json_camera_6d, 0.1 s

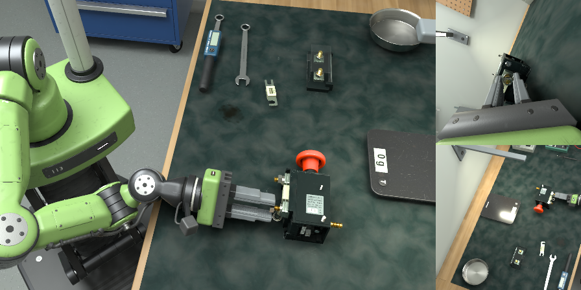R 90 115 809, 98 18 -3, -16 92 36, 24. Camera 1672, 0 -59 -80
{"arm": {"position": [0.090, 0.115, 0.809], "rotation": [-0.086, 0.348, -0.933, -0.155, 0.921, 0.358], "gripper": 0.024}}

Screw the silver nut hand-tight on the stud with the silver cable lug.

{"arm": {"position": [0.090, 0.115, 0.810], "rotation": [0.009, -0.167, -0.986, -0.180, 0.970, -0.166], "gripper": 0.024}}
